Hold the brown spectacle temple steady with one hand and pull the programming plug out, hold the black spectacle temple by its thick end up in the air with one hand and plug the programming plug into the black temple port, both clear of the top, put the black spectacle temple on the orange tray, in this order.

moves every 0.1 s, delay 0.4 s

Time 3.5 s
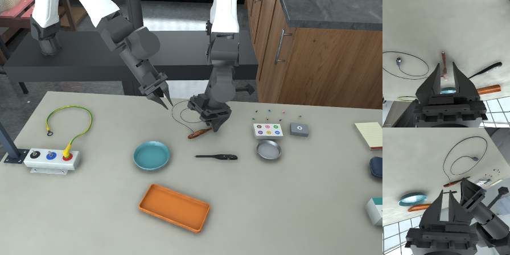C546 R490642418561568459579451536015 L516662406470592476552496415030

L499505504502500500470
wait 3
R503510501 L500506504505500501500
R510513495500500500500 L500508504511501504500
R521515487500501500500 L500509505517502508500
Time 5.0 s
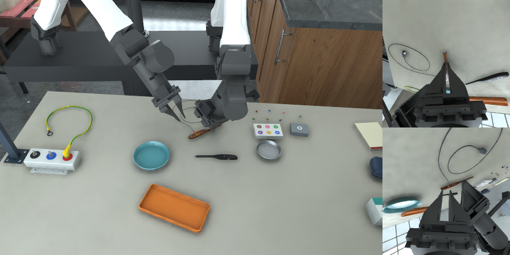C546 R502649409561567457580450534015 L517662406456590501550525417005

hold
hold
hold
hold
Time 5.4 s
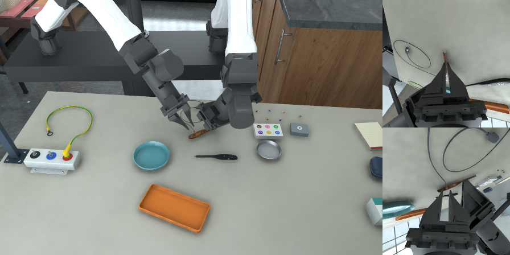C546 R506652406560566455580449533015 L517662406453588505549531418005

hold
R504508500500501500500
R506511500500501499500
R509511499499501498500
R511509498498501497500
R509505498498501497500
R507504499
hold
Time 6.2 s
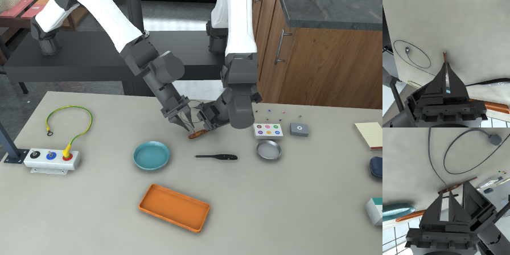C546 R507654406560566455580449532015 L517662406453588505549531418005

hold
hold
hold
hold
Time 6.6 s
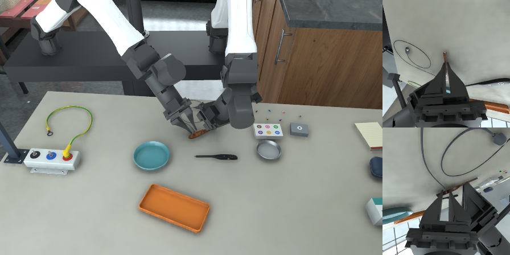C546 R508654406562563453579448533015 L517662406452588505549531418005

R502512503501501500500
R501515505502502499500
R500514505
hold
R496514502
hold
R496514503
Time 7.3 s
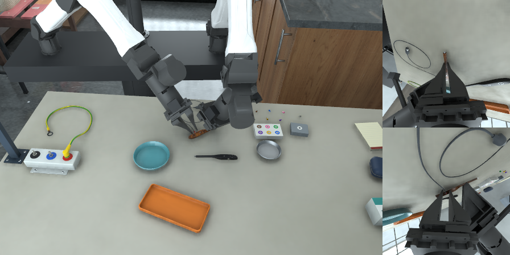C546 R510655406563562453578446532015 L517662406452588505549531418005

hold
hold
R491516500502502503500
R487517497502503504500
R488518499
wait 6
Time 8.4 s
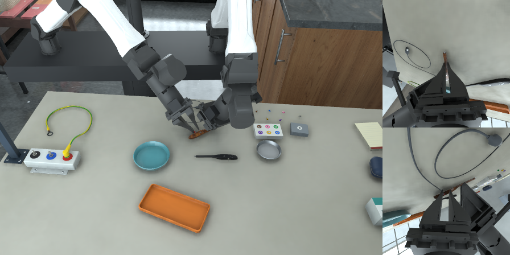C546 R509655406563562453577445531015 L517662406452588505549531418005

R486519498503503505500
R484520496503503506500
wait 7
R485519497503503506496
R486519498503503506494
R487518498502503505500
R489516498502502504493
R489516497
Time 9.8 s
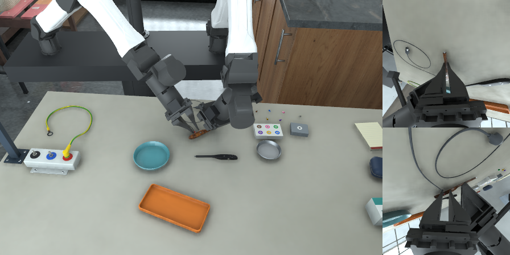C546 R509655405563562453578445531015 L517662406452588505549531418005

R490515498
R491515498501502504500
hold
hold
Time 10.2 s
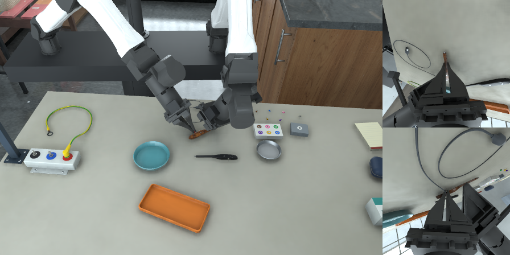C546 R508655405562563453578445530003 L517662406452588505549531418005

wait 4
R490516502502501505500 L500508502502500501500
R490517507503500505500 L501508500501500500500
R488519512505499506500 L502508497500500500500
R485520516505499507500 L503509496499500499500
R482520520506498507500 L503509495
R479519524507498508500 L504509495498500499500
R477515527
R475510528506499509500 L505509494498500498500
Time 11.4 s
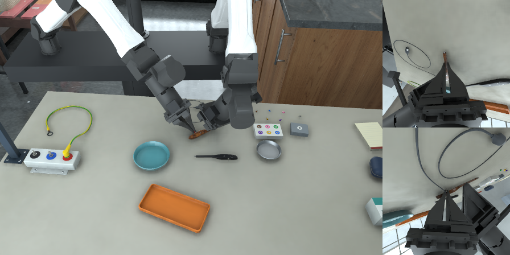C546 R509655406563562454578445530003 L517662406453588505549531418005

R475506523504500508500 L505509494498500498500
R477501515502502506500 L505508497499500498500
R485495506500502503500 L504508499500500498500
R491493503499502501500 L504509501501500498500
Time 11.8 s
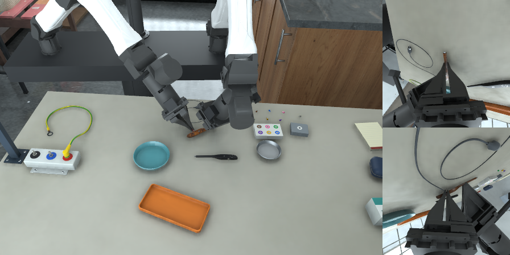C546 R505655411562564455578445530003 L516662407450587506548533419005

R496492502
R498492501
hold
hold
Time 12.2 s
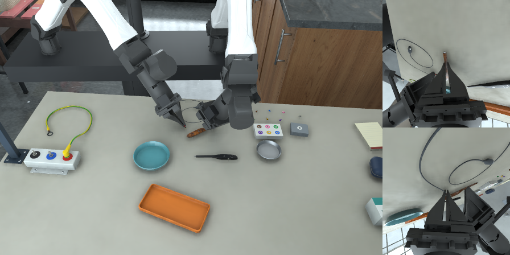C546 R501655412559566454581448528003 L515662407450586506548534419005

R498484506 L504507500495501495500
R494476510499499501500 L503505499490500491500
R485473512497494504500 L504503499485500488500
R478477511496489508500 L503501499483500487500
R473485510495484512500 L502498498482499487500
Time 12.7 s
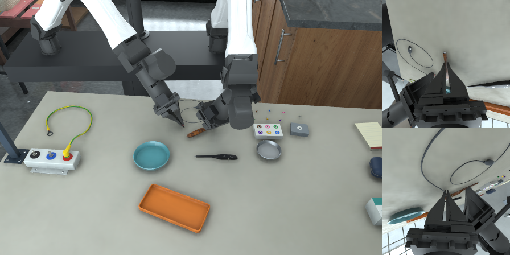C546 R500655413559566454581448528003 L515662407450587506548533419005

R472491507495482513500 L502496498482498488520
R470495502495481513500 L503496498487498492500
R469496499495481512500 L503497498492499495500
R470496499495481511500
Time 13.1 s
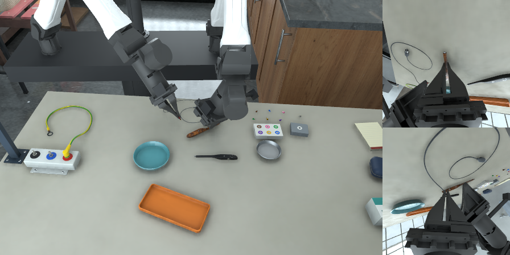C546 R494648416558569457581456538003 L515662407460591490551513415005

R471496500496480510500 L501495496
R472495501496479510500 L501486496
R472495501496479509500 L501474494498501499500
R473494500496479508500 L503463486498505496500
